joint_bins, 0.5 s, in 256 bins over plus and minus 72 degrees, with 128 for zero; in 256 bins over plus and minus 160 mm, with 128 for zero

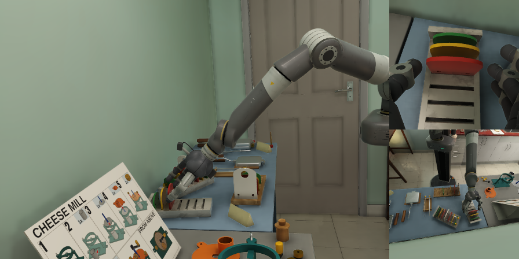R joints -61 63 -28 81 134 6 -19, 704 523 924, 64 33 -69, 48 -88 2, 97, tips 0 -59 176, 30 73 178, 0 61 178, -30 73 178. Torso joints 838. Base. Camera -89 1503 1395, 56 -80 -20, -83 -56 -8

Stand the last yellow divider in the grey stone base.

137 107 128 157 95 167 99 161 128 128 128 128 128 128 128 128 128 128 128 128 128 128 128 128
